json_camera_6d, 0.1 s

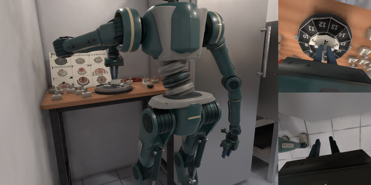R 563 408 1210, -7 90 43, 90 -13 41, 30. L -155 -100 1175, -2 92 40, -94 12 -32, 15. Base. Camera 1131, -4 -97 -22
{"right": {"position": [0.563, 0.408, 1.210], "rotation": [-0.425, -0.415, 0.805, 0.903, -0.129, 0.410], "gripper": 0.030}, "left": {"position": [-0.155, -0.100, 1.175], "rotation": [0.340, 0.378, -0.861, -0.940, 0.120, -0.319], "gripper": 0.015}, "base": [0.000, 0.000, 0.000]}

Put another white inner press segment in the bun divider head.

{"right": {"position": [0.563, 0.408, 1.210], "rotation": [-0.425, -0.415, 0.805, 0.903, -0.129, 0.410], "gripper": 0.030}, "left": {"position": [-0.155, -0.095, 1.176], "rotation": [0.341, 0.377, -0.861, -0.940, 0.119, -0.320], "gripper": 0.009}, "base": [0.000, 0.000, 0.000]}
